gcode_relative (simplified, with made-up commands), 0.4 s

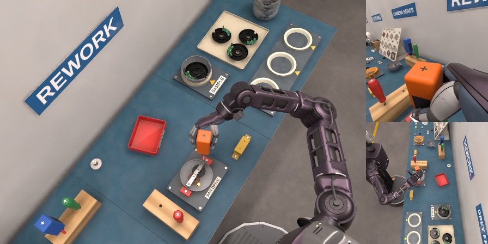R 468 -103 240, -38 64 -67, 86 52 1, 36, tips 13 14 105, 17 63 105, 3 63 106, -11 63 102, -23 61 92. Base. Camera 254 181 1177, 31 -30 -91, -76 -65 -4

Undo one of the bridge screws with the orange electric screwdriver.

G91 G1 X-0.6 Y0.8 Z-2.6 A-0.2 B0.1 C0.5 S21.8
M100 (thumb) -1.8 -1.2 0.1
